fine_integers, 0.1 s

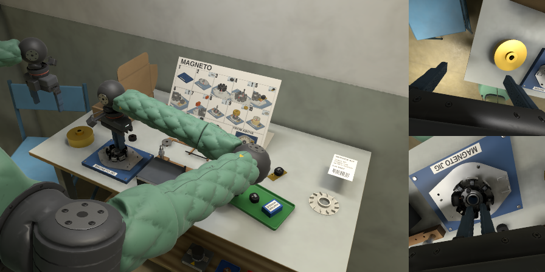R 614 135 59, 0 -1 -100, 20 98 -1, 13. L 603 436 150, 0 0 -100, 0 -100 0, 110. Base. Camera -134 -546 818, 73 34 -59, 43 -90 2
61412,13473,5949,-3088,-31232,114,1308,60258,43616,15033,-31411,-17,35,11000,0,0,0

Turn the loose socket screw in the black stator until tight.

61363,13397,6492,-491,-31393,1,1308,60256,43609,15038,-31401,-16,20,11000,4,2,-1
